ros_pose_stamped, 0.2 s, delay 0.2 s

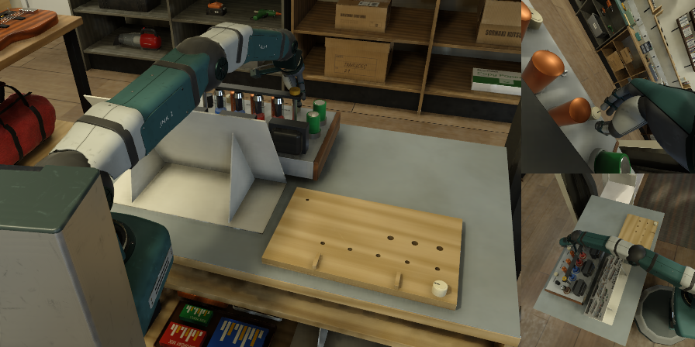R 824 -253 106, 1 -24 -97, 100 -1 1, 22, tips 16 29 125, 24 67 126, 7 65 125. Base. Camera -436 -345 767, 80 13 -59, 14 -99 -3
pose: {position: {x: 0.8238, y: -0.2535, z: 0.1056}, orientation: {x: 0.707, y: 0.696, z: -0.082, w: 0.091}}
gripper: {position: 0.0225}
thumb: {thumb_x: 0.0156, thumb_y: 0.0287, thumb_z: 0.1245}
index: {index_x: 0.0239, index_y: 0.0667, index_z: 0.1258}
middle: {middle_x: 0.0068, middle_y: 0.0655, middle_z: 0.1254}
base: {forward: 0.0000, left: 0.0000, turn_left: 0.000}

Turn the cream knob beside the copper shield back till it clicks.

pose: {position: {x: 0.8175, y: -0.2690, z: 0.1060}, orientation: {x: 0.792, y: 0.610, z: -0.025, w: 0.028}}
gripper: {position: 0.0086}
thumb: {thumb_x: 0.0147, thumb_y: 0.0340, thumb_z: 0.1245}
index: {index_x: 0.0239, index_y: 0.0573, index_z: 0.1256}
middle: {middle_x: 0.0068, middle_y: 0.0579, middle_z: 0.1255}
base: {forward: -0.0001, left: 0.0000, turn_left: 0.000}
